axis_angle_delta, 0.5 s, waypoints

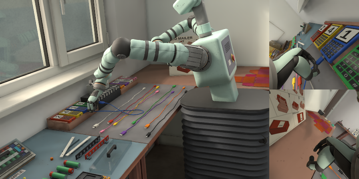R 379 -359 103, 4 -17 -98, -98 -18 -1, 9, tips 14 24 90, 15 55 92, 5 37 62. L 578 351 36, 6 0 -100, 3 -100 0, 0, tips 15 -32 91, 16 -44 92, 6 -37 55. Base. Camera -238 1489 573, 43 -85 -30, -90 -42 -8

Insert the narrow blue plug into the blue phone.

right position: 0.0 0.0 0.0; gripper: 0.9; thumb: 0.0 0.0 0.0; index: 0.0 0.0 0.0; middle: 0.0 0.0 0.0
left position: 1.1 0.1 0.2; gripper: 0.0; thumb: 0.3 -1.7 -1.1; index: 0.4 1.7 -1.3; middle: 0.0 0.0 0.1
base: 0.0 0.0 0.0
